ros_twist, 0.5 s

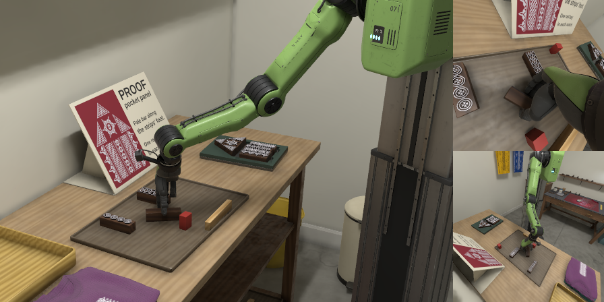R 479 -404 38, 15 26 -95, -48 -82 -30, 40, tips 15 19 125, 24 74 125, 7 75 125, -10 40 66. Base. Camera 1330 875 854, -59 -71 -39, -78 63 3

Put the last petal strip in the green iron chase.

twist: {linear: {x: 0.000, y: 0.001, z: -0.016}, angular: {x: 0.01, y: 0.00, z: 0.00}}
gripper: {position: 0.014}
thumb: {thumb_x: 0.000, thumb_y: 0.017, thumb_z: 0.000}
index: {index_x: 0.000, index_y: -0.022, index_z: -0.001}
middle: {middle_x: 0.000, middle_y: -0.019, middle_z: 0.000}
ring: {ring_x: 0.000, ring_y: 0.000, ring_z: 0.000}
cmd_vel: {linear: {x: 0.000, y: 0.000}, angular: {z: 0.000}}
